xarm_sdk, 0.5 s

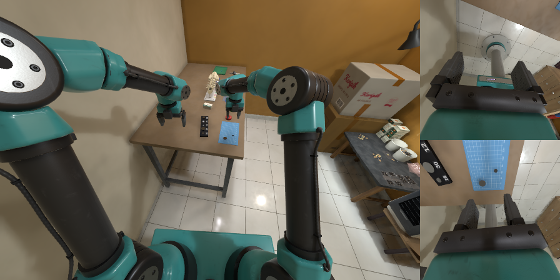R 712 -96 183, -1 -1 -100, 2 -100 1, 51. L 549 206 257, 0 0 -100, 0 -100 0, 94. Camera 48 4 699, 67 3 -74, 5 -100 0
right.set_servo_cartesian([712.0, -96.3, 183.4, 179.6, 0.4, 1.4])
right.set_gripper_position(460)
left.set_servo_cartesian([549.5, 205.6, 256.7, -180.0, 0.0, 0.0])
left.set_gripper_position(850)

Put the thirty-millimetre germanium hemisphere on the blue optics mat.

right.set_servo_cartesian([744.5, 10.7, 137.7, 180.0, 0.2, 2.3])
right.set_gripper_position(379)
left.set_servo_cartesian([549.6, 205.8, 256.6, -180.1, 0.0, 0.0])
